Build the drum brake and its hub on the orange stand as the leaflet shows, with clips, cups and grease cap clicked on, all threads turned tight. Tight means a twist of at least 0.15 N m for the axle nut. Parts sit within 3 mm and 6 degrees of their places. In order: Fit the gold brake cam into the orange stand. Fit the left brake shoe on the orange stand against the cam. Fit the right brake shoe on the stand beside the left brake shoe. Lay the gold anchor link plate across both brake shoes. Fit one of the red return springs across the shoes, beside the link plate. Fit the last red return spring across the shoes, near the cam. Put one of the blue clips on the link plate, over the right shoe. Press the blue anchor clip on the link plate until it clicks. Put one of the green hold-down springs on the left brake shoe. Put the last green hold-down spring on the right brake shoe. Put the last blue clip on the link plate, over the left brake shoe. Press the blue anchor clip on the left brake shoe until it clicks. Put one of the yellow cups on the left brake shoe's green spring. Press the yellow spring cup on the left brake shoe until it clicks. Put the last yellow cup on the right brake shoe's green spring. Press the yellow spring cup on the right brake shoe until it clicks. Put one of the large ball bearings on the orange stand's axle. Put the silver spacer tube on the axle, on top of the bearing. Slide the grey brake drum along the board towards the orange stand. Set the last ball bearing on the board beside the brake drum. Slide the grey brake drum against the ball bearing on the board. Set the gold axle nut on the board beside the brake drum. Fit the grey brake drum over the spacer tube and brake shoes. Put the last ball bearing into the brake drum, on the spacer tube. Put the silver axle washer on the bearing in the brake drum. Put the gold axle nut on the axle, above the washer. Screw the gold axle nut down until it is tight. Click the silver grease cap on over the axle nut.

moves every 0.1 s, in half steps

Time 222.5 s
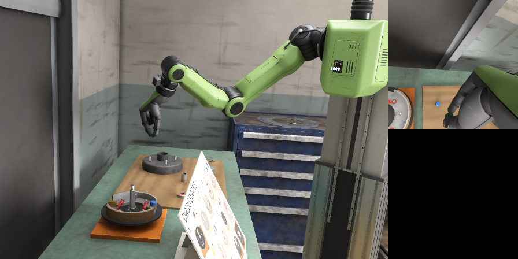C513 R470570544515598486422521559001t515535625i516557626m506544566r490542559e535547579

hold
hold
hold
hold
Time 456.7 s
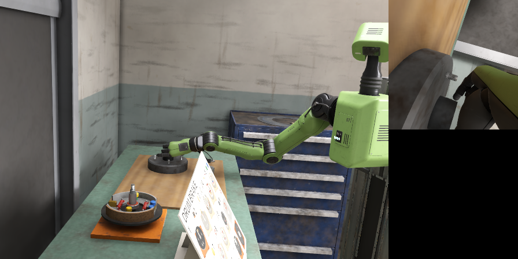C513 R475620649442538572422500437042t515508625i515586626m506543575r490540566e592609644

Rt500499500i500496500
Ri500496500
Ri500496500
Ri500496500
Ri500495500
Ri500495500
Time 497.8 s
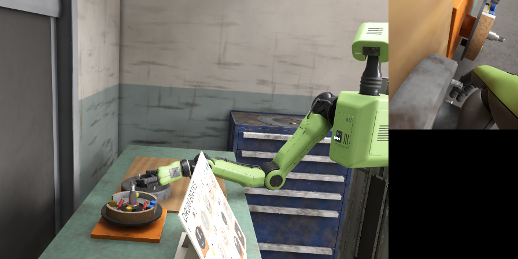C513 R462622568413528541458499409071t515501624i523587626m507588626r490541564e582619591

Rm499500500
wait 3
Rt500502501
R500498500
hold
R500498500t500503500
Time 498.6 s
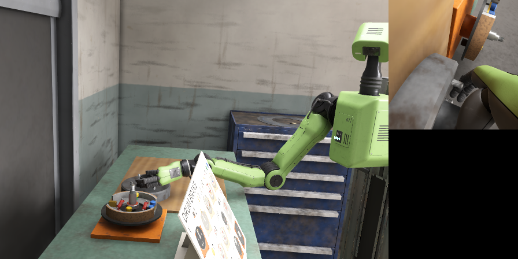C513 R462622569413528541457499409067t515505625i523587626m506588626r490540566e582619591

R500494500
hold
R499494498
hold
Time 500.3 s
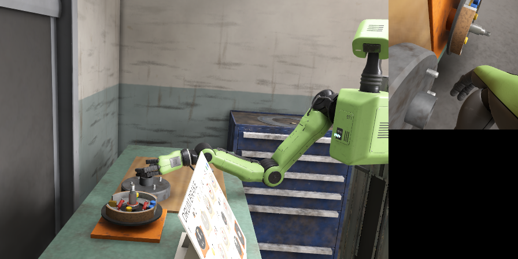C513 R462611569413528541457499410075t515502624i524591626m506591626r490540566e580615591

R502452499e497458499
R500448500e497456499
R500452500e497458499
R500458500e500460500
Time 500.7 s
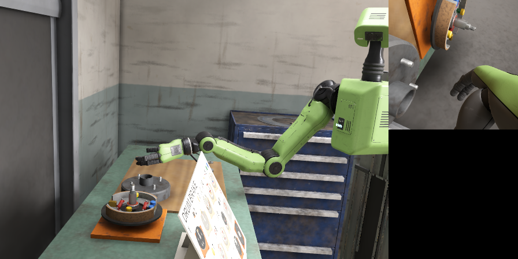C513 R462600568413528541457499410075t515502624i524591626m506591626r490540566e580606591

R500462500e500460500
R500460500e500460500
R500462500e500460500
R500462500e500460500
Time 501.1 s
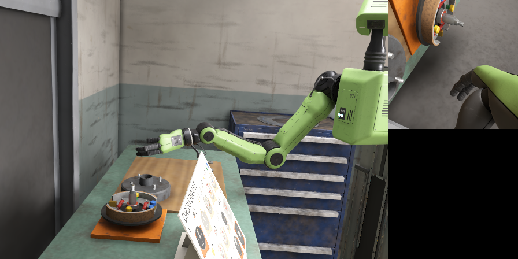C513 R462591568413528541457499410075t515502624i524591626m506591626r490540566e580597591

R500468500e503462501
R500480500e504470500
hold
hold
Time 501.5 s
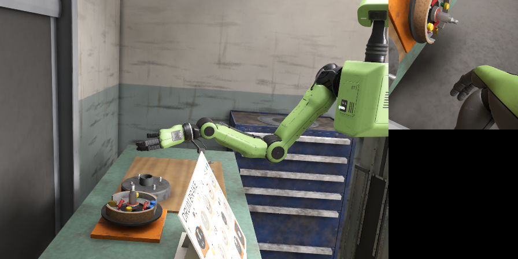C513 R462587569413528541457499410075t515502624i524591626m506591626r490540566e581591591

hold
hold
hold
B504500500
B517500500
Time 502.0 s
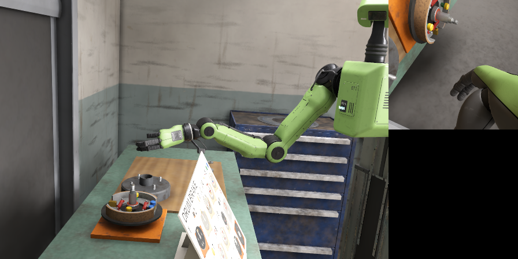C513 R462587568413528541457499410075t515502624i524591626m506591626r490540566e580591590

B532500499
B541500495
B541499494
B531499495
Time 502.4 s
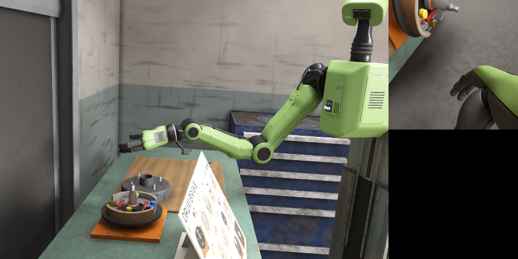C513 R446588562413528540458499409075t515502624i524591626m506592626r490540566e565591585

B515499496
R512492502
hold
hold
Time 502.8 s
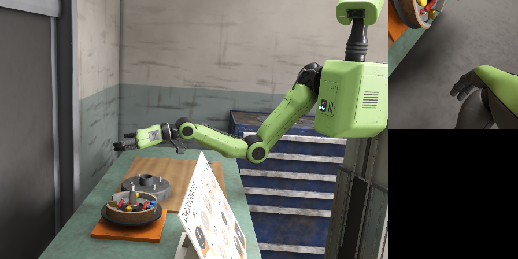C513 R444587564413528541457499410075t515502624i524591626m506592626r490540566e562591585

hold
hold
hold
hold
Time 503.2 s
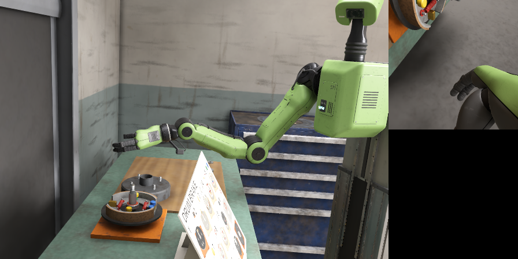C513 R443588562413528541457499410075t515502624i524591626m506592626r490540566e562591585

hold
hold
R510526505496504484500 B500500500
R523550510490508469500
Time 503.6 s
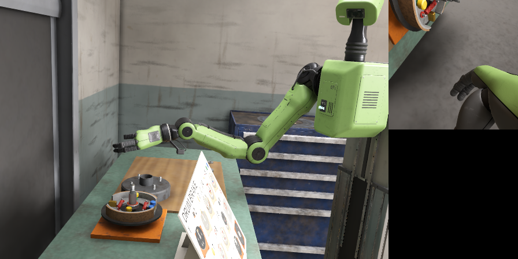C513 R444590563415532541456500410075t515502624i523591626m506592626r490540566e562591585

R533564513489510461500
R540568514488514458500
R547568516488516453500
R550564517489518455500
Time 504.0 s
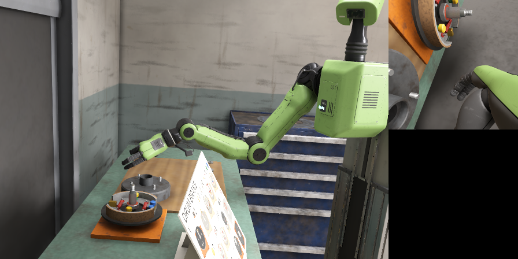C513 R452604565430557544450505414075t515502624i523591626m506592626r490540566e563592586

R544550515492516464500
R532534511495512476500
R517516504497506486500
R505506502
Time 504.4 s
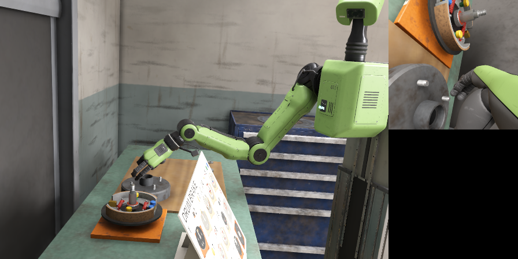C513 R461614568451573547443514419075t515502624i523591626m506592626r490540566e563593586

R500500500
R500500500500500500500
R500502500
R500516500
R502528499
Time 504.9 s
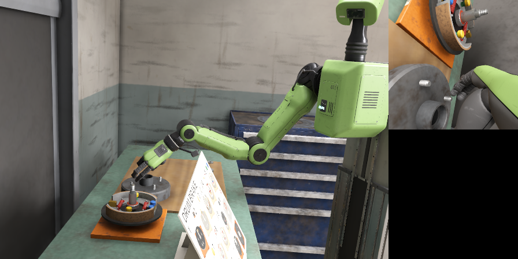C513 R461616568451574547443514419075t515502624i523591626m506592626r490540566e564593586

R502530499
R500524500
hold
hold
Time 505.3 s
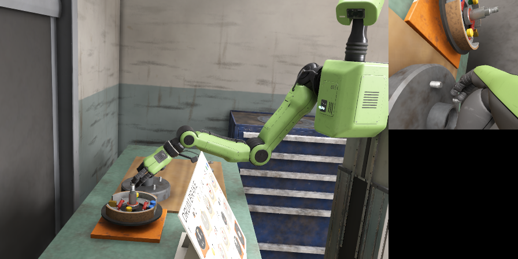C513 R461621568451574547443514419074t515502624i523591626m506591625r490540566e565593586

R500502500
hold
Rt500504500i501498500m500496500
Rt500505500i501497500m500495500
Rm500495500
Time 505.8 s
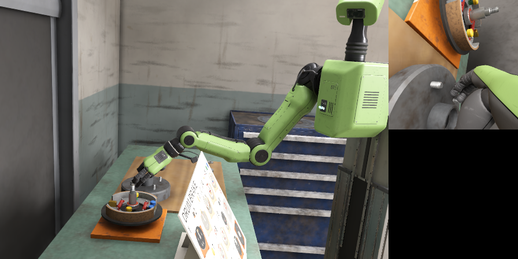C513 R461621568451574546443514419070t515504624i523590626m506588626r490540566e565594586

R500502500t500499500i500497500m500495500
Ri500497500m500495500
Ri500496500m500495500
Rm500495500
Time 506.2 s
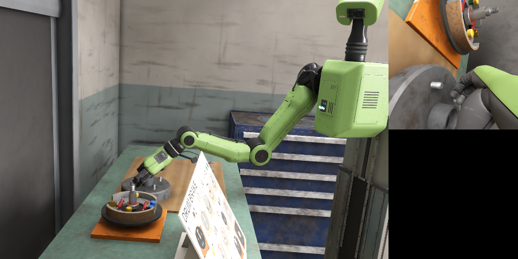C513 R461621568451574546443514419066t515503624i523586626m506581626r490540566e565594586

Ri501496500m500495500
Ri501496500m500495500
Ri501496500m500495500
Ri500496500m500495500
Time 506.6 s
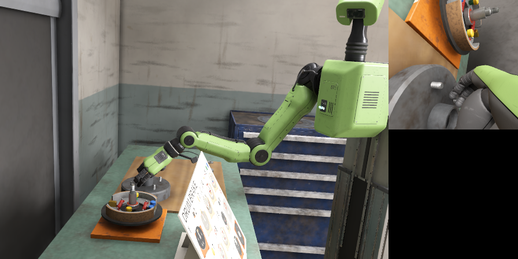C513 R461621568451574546443514419061t515503624i524582626m506575626r490540566e565594586

Ri500495500m500495500
Ri500495500m500494500
Ri500495500m500494500
Ri500495500m500494500
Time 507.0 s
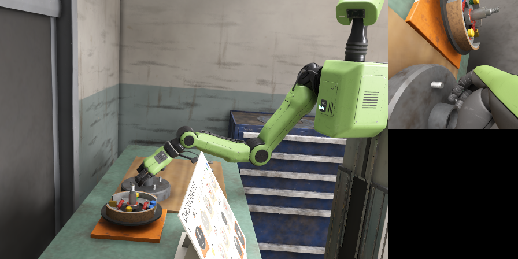C513 R461621568451574547443514419054t515503624i523576626m506568626r490540566e565594586

Ri500495500m500494500
Ri500494500m500494500
Ri500494500m500499500
Ri500494500m500500499
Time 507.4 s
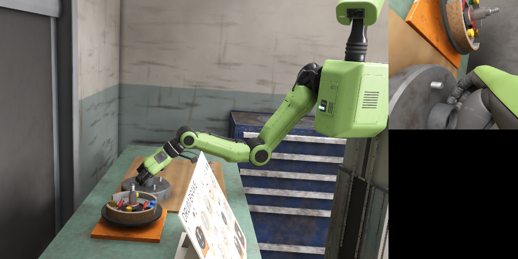C513 R461621568451574547444514419049t515503624i523570626m506565626r490540566e565594586

Ri500494500
Ri500494500
Rt500509500i500496498m500495498
Rt501524498i499490496m500488495r500500498
Rt502538495i498483494m499483493r500500497
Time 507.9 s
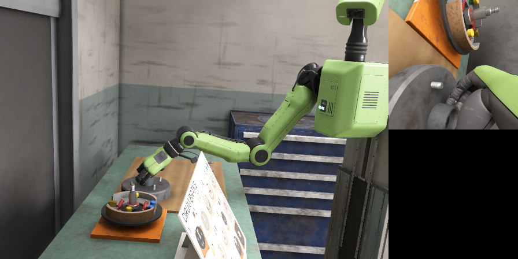C513 R461621568451574547443514419045t516505624i524566625m506564625r490540565e565594586

Rt502540493i497481494m499482492r500500497
Rt502542491i497479493m499479491r500500497
Rr500500497
Rr500500497
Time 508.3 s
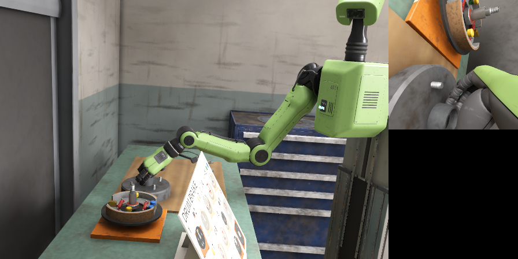C513 R461621568451574546443514419043t516506625i525565625m506563625r490541562e565594586

R500502500r500500497
hold
Ri496480493r500501498
hold
R501504502
Rt501542491r500501499
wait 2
R500506500
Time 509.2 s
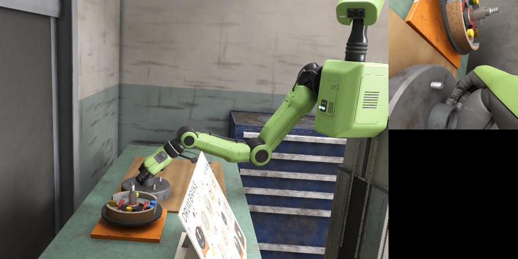C513 R461621568451574546443513419043t516506625i524564625m506563625r490542556e565594586

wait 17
Rt501535494i497485495m500484493r499501499
R501506502t500526497i498489497m500488495
Rt500520498i498491497m500490496
Rt499517499i499493498m499492497
Rt499514500i499494499m500493498
R501506502t499512500i499495499m500494498
Rt500511500i499496499
Rt500510500i500496499m500495498r501500501
Rt500509500r501499501
Rr500499502
Rt500512500i499495499m499493498r500499502
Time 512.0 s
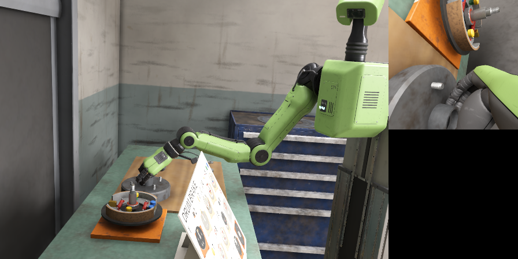C513 R461621568451574546443513419045t515504624i524565626m507563626r490542557e565594586

R500504500t501525498i498489497m499488495r500499502
Rt503538494i498483494m499482492r500500501
R498502501t503544491i498481493m499480490r500501499
Rr500501498
hold
R500502500
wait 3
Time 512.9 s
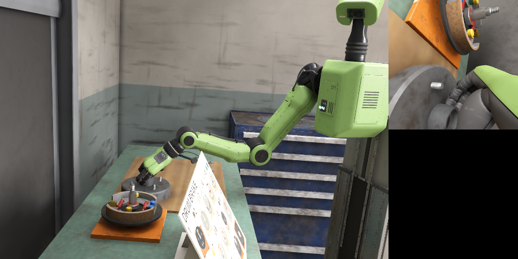C513 R461621568451574546443513419043t516505624i525564625m507562625r490543557e565593586

R500500500502498499500
R500498500
R500496500504498499500
R500494500504498499500
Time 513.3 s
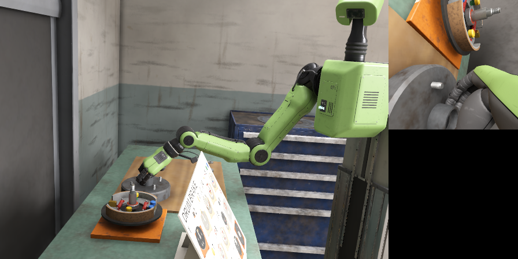C513 R461621568451574547445515418043t517505624i525564625m507562625r490543557e565593586

R500494500504498499500
R500492500504498499500
R500490500504498499500
hold
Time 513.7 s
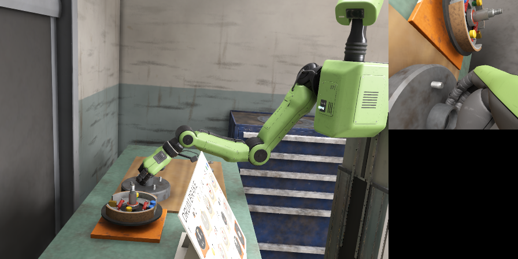C513 R461621568451573547446517418043t518505624i525564625m507562625r490543557e564593586

R500490500502498499500
hold
R500488500504498499500
R499486498506496498500t498543491r500500499
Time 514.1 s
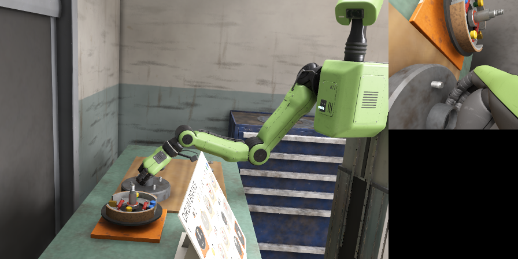C513 R461621568452573548447519417043t519505624i525564626m507562625r490543556e564593585

R499484498506496498500
R499484498506496498500
R499484498506494498500t495543491
R500482500507494497500
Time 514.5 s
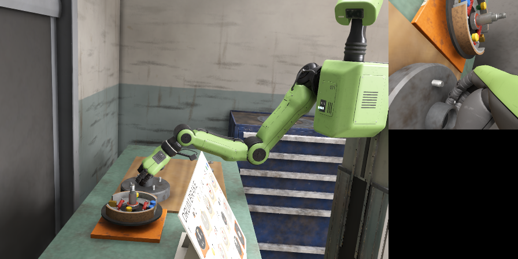C513 R461620567451573548450522416043t522506624i525565626m507562625r490543556e563592584

R501482502506496498500t492542491
hold
R503486503504498499500
hold
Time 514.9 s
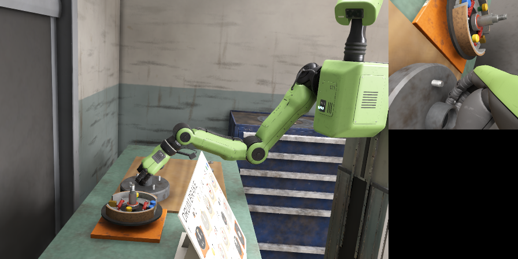C513 R460619567451572549452524416043t521506625i525565626m507562626r490543556e562591584

R503488503t491541491
hold
hold
R503488503t490541491
R505486502504498499500
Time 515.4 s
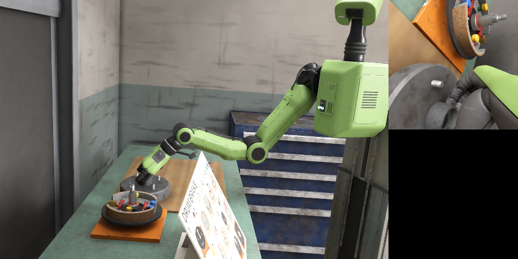C513 R460619567451572549452524416043t520506625i525565626m507563626r490543556e562591584

R504484500504496499500
R504484500506496498500
R503484501507494497500
R504478499509492496500
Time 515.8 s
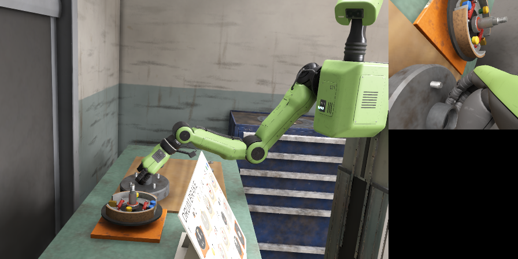C513 R460618566451572549455527415043t517507625i525565626m507564626r490543556e561590583

R506478498511490496500
R506480498511490496500m498478488
R504482500511490496500
R504484500511490496500
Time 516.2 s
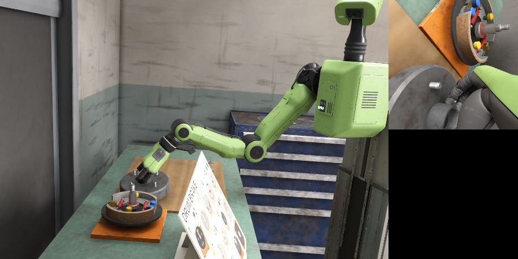C513 R461616565449570550462534414043t516507624i525565626m506564626r490543556e559589582

R504484500509492496500
R505486502507494497500
hold
R503488503504498500500
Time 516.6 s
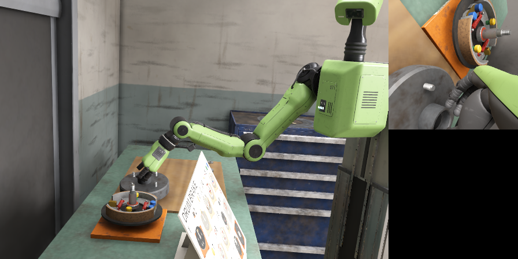C513 R460614564447569550467537413001t510534620i523552622m505548619r490543556e558588581

R505512507502500499500t508520493i497485496m499487498
hold
Rt504493505i502509506m501505506r500497510
Rt502496504i502507505m500506504
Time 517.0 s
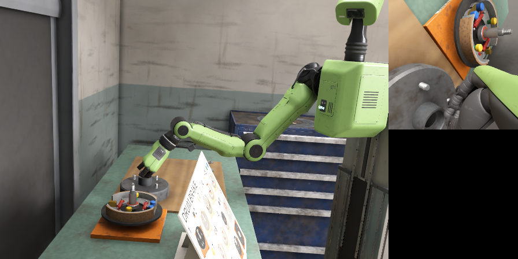C513 R460615565447568550467538414000t513536622i522545622m506545622r490541558e558588581

Rt502499503i502506504r500499508
R500492500t500497501i501512501m500514501
R499470503500502500500t500489500i502526501m500518500
R500450511497508499500t500480500i501533500m500526501
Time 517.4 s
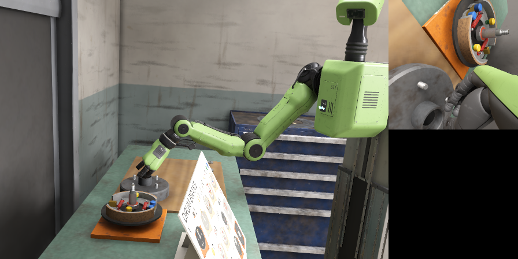C513 R461612565447568551466538414016t515530625i524562626m506561625r490540566e558588581

R504454537489526494500t500475500i499526499m500526501
R509468561484544491500t500479500i499518499m500522500
R510482569481550490500m500513499
R510490569483550490500i500504500
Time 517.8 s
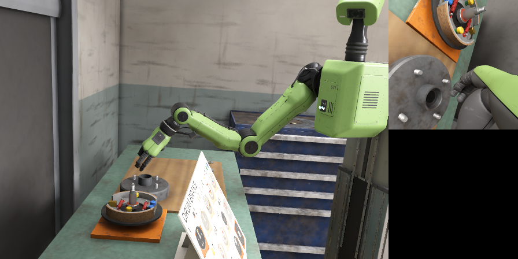C513 R463605574463575555449533420069t515505625i524590625m506588626r490540566e554585587

R509492567484550493500
R511492567483552496500
R513494566483552496500
R512494564484552498500
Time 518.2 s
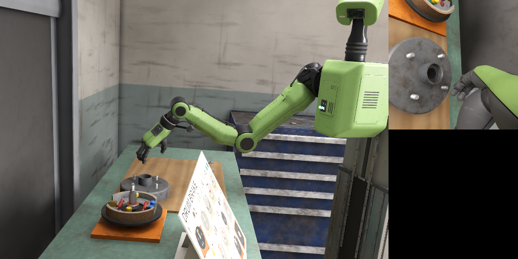C513 R466604590491584553421526445074t515502625i524591625m506591625r490540566e552584596

R510492563485552500500
R512492562486552501500
R512490562486552503500
R511490560486552503500
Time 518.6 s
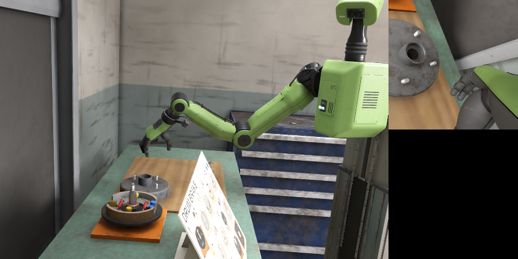C513 R469602603509590543405521478074t515502625i524591625m506591625r490540566e552582604

R510488558487552505500
R511488554490548506500
R509490546493538505500
R506492532495528504500
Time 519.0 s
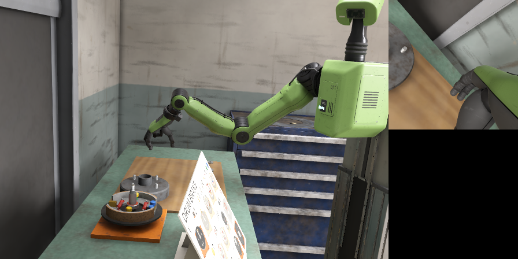C513 R471601613518593531402517508074t515502625i524591625m506591625r490540566e552579612

R504496516
R501498504500504500500
R500500500
hold
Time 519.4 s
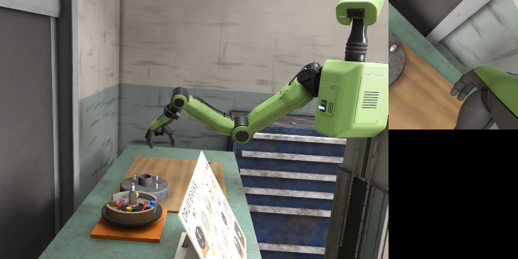C513 R472600616520594528403516517074t515502625i524591625m506591625r490540566e552579613

B500500502
B502500513
B504500531
R498500494 B506500548
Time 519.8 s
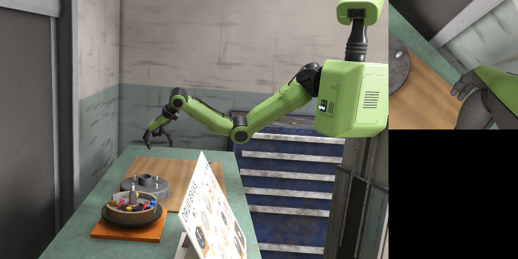C513 R469600609519594529402516513074t515502625i524591625m506591625r490540566e549579609

B507500558
B507500559
B506500552
B504500539
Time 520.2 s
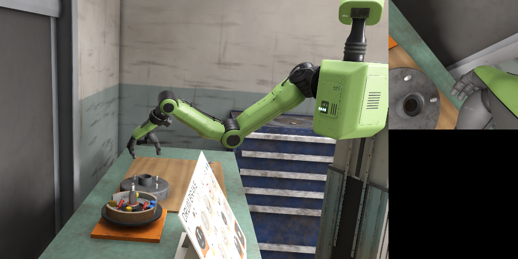C513 R460600577514594532401516496074t515502625i524591625m506591625r490540566e538579591

B502500521
R501500502
R501500504
hold
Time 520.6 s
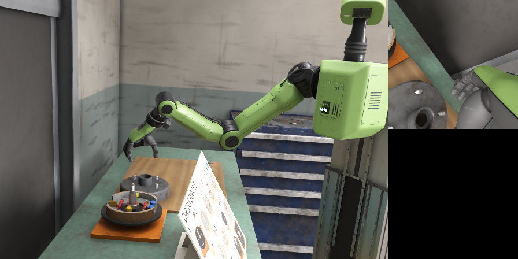C513 R459600571513594532402516492074t515502625i524591625m506591625r490540566e537579587

hold
hold
R499532498500498500500
R497564499500494500500
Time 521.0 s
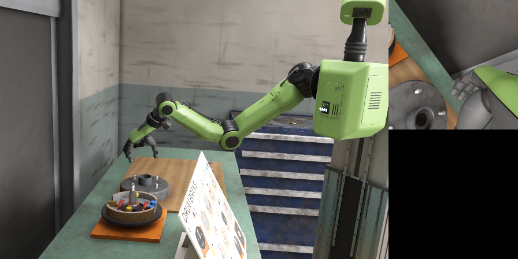C513 R459600571512594532402516492074t515502625i524591625m506591625r490540566e537580588

R499570498
R501554497500496500500
R501532497
hold
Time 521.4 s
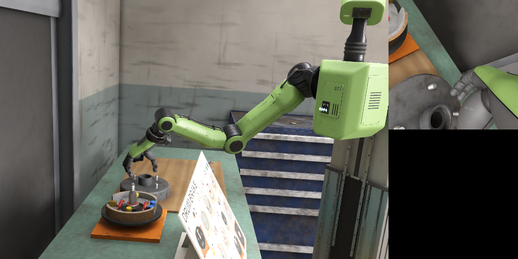C513 R459614571512594533402516489074t515502625i524591625m506591625r490540566e541583588

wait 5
R501500497
hold
hold
hold
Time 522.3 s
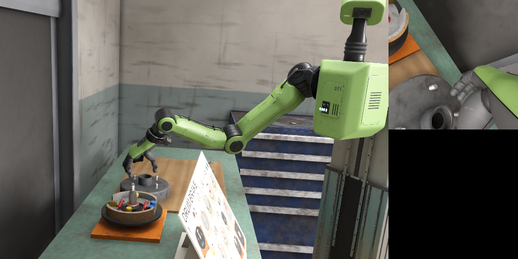C513 R459614570512594532402516488074t515502625i524591625m506591625r490540566e541583588

R500514500500498500500
R500528500
R502530499500498500500
R500522500
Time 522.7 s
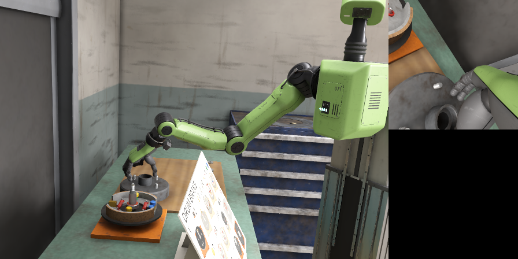C513 R459619570511594533402516487074t515502625i524591625m506591625r490540566e542585588

R500512500
hold
hold
Rt500503500i500497500m500498500
Rt500505500m500497500
